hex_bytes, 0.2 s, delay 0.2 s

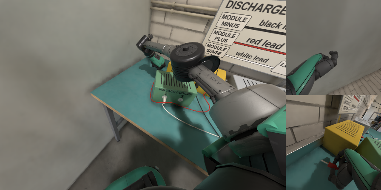R 140 366 627, 11 94 33, 95 0 -30, 3, tips 17 33 107, 19 58 108, 7 45 63, -10 43 56, -22 42 51. L -259 -343 76, 42 -51 75, 88 3 -47, 0, tips 51 -88 73, 17 -80 125, 4 -87 125, -13 -88 121, -28 -92 108. Base. Head -26 38. Camera 403, 5 73 69, 100 -7 0

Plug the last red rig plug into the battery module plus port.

8287FE78F800800800FFF800800800800800800800800800800800800800800800800800800800800800FFF80A7FD80D800800800800800800800800800800800800800800800800800
